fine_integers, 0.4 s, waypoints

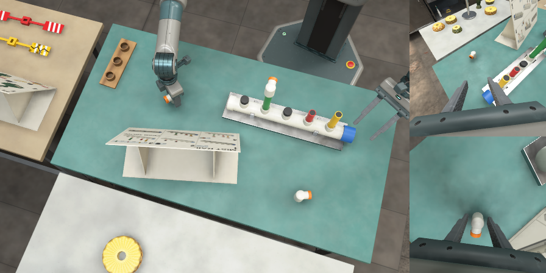R 752 -345 24, 0 0 -100, 49 87 0, 57. L 604 315 211, 58 -20 -79, -33 -94 0, 59. Base. Camera 1235 141 1476, -26 -20 -94, -51 86 -4
75249,-34507,2406,-8010,-30346,9,5661,60377,31504,21121,28289,-4842,9812,5912,0,0,0

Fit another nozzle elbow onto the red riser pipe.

75229,-34523,2127,-8010,-30365,-7,1661,60365,31512,21134,28297,-4847,9818,5912,2,6,1
